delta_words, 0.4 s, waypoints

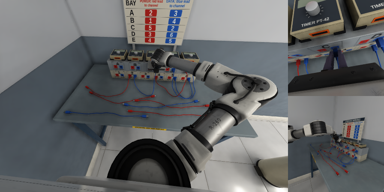R 87 420 612, 6 77 64, 100 -1 -8, 14. Base. Head 5 50. Camera 544, 0 76 64, 100 0 0

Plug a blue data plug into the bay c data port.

R right 1 down 1 away 9 tipaway 0 close 14 B500500500
